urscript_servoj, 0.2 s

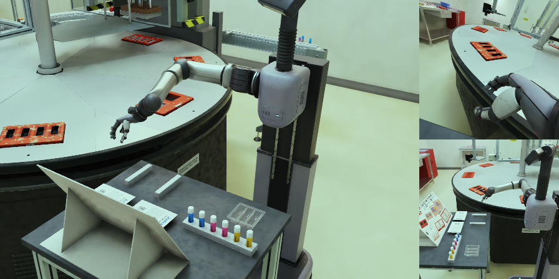R joints 106 92 66 109 41 78 -42, 458 -492 1002, 53 -6 -85, -19 -98 -4, 40, tips 13 13 104, 20 66 106, 6 66 105, -9 34 55. Torso joints 826. Base. Camera 1545 567 1791, -76 -45 -47, -52 85 3
servoj([1.8458, 1.6095, 1.1457, 1.9020, 0.7084, 1.3679, -0.7341])
rq_move(128)
set_thumb([0.013, 0.013, 0.104])
set_index([0.020, 0.066, 0.106])
set_middle([0.006, 0.066, 0.105])
set_ring([-0.009, 0.034, 0.055])
set_torso([0.826])
set_base([0.000, 0.000, 0.0000])

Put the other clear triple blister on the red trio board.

servoj([1.8332, 1.4303, 1.1177, 1.9617, 0.6828, 1.3734, -0.6386])
rq_move(126)
